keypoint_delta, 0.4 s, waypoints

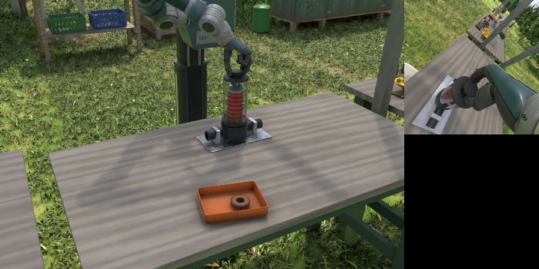R 115 475 1353, 0 100 1, 89 0 47, 34, tips 13 23 124, 24 72 125, 6 72 126, -10 43 56, -22 42 51. Base. Camera 738, 0 47 88, 100 1 0

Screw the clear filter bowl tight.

R500500501513499509488499490t505518496i499490498m500492497r500500500l500500500 B499500500
